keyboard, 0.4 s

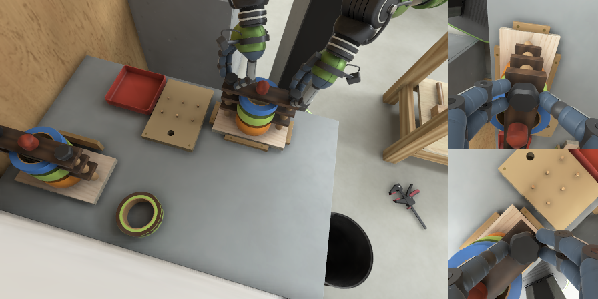R 51 511 445, -25 96 -12, -58 -5 82, 31, tips 0 -24 145, 12 23 146, -12 24 146. L 216 511 400, -25 96 11, -24 4 -97, 31, tips 0 25 145, 12 -22 146, -12 -23 147. Base. Camera 1521, 5 91 42, 100 -6 0

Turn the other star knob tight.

R> r1 w2 q44 z4 thumb 0 -1 0 index 0 1 0 L> d1 r1 w1 q44 z2
